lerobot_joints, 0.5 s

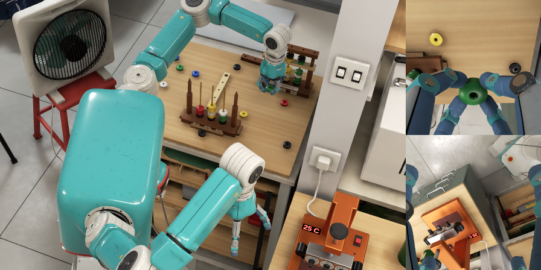R joints 147 78 -95 93 135 -115 -40, 349 -296 1198, 0 0 -100, 0 100 0, 126, tips 0 -73 123, 72 0 123, 0 72 123, -72 0 123. L joints 99 85 -82 99 -73 92 61, 465 393 950, 0 1 -100, 90 43 0, 22, tips 0 18 123, 18 0 123, 0 -18 123, -18 0 123. Torso joints 314. Base. Camera 290 -1029 2349, -2 65 -76, 100 6 3
{"right_j1.pos": 146.7, "right_j2.pos": 78.3, "right_j3.pos": -95.2, "right_j4.pos": 92.8, "right_j5.pos": 134.9, "right_j6.pos": -115.1, "right_j7.pos": -39.9, "right_grip.pos": 100, "right_thumb_x.pos": 0.0, "right_thumb_y.pos": -72.6, "right_thumb_z.pos": 123.2, "right_index_x.pos": 72.4, "right_index_y.pos": 0.0, "right_index_z.pos": 123.3, "right_middle_x.pos": 0.0, "right_middle_y.pos": 72.4, "right_middle_z.pos": 123.3, "right_ring_x.pos": -72.4, "right_ring_y.pos": 0.0, "right_ring_z.pos": 123.3, "left_j1.pos": 99.4, "left_j2.pos": 84.8, "left_j3.pos": -82.3, "left_j4.pos": 98.8, "left_j5.pos": -72.5, "left_j6.pos": 92.1, "left_j7.pos": 60.6, "left_grip.pos": 18, "left_thumb_x.pos": 0.0, "left_thumb_y.pos": 17.7, "left_thumb_z.pos": 122.8, "left_index_x.pos": 17.6, "left_index_y.pos": 0.0, "left_index_z.pos": 123.1, "left_middle_x.pos": 0.0, "left_middle_y.pos": -18.2, "left_middle_z.pos": 122.5, "left_ring_x.pos": -17.9, "left_ring_y.pos": 0.0, "left_ring_z.pos": 123.1, "t1.pos": 313.7, "forward.pos": 0.0, "left.pos": 0.0, "turn_left.pos": 0.0}

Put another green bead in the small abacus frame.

{"right_j1.pos": 146.7, "right_j2.pos": 78.3, "right_j3.pos": -95.1, "right_j4.pos": 92.8, "right_j5.pos": 134.9, "right_j6.pos": -115.1, "right_j7.pos": -39.9, "right_grip.pos": 100, "right_thumb_x.pos": 0.0, "right_thumb_y.pos": -72.5, "right_thumb_z.pos": 123.2, "right_index_x.pos": 72.3, "right_index_y.pos": 0.0, "right_index_z.pos": 123.3, "right_middle_x.pos": 0.0, "right_middle_y.pos": 72.3, "right_middle_z.pos": 123.3, "right_ring_x.pos": -72.3, "right_ring_y.pos": 0.0, "right_ring_z.pos": 123.3, "left_j1.pos": 104.0, "left_j2.pos": 88.0, "left_j3.pos": -79.1, "left_j4.pos": 104.9, "left_j5.pos": -68.3, "left_j6.pos": 97.8, "left_j7.pos": 67.4, "left_grip.pos": 6, "left_thumb_x.pos": 0.0, "left_thumb_y.pos": 12.6, "left_thumb_z.pos": 120.8, "left_index_x.pos": 8.1, "left_index_y.pos": 0.0, "left_index_z.pos": 119.1, "left_middle_x.pos": 0.0, "left_middle_y.pos": -10.7, "left_middle_z.pos": 119.2, "left_ring_x.pos": -9.1, "left_ring_y.pos": 0.0, "left_ring_z.pos": 119.3, "t1.pos": 313.7, "forward.pos": -0.1, "left.pos": 0.0, "turn_left.pos": 0.0}
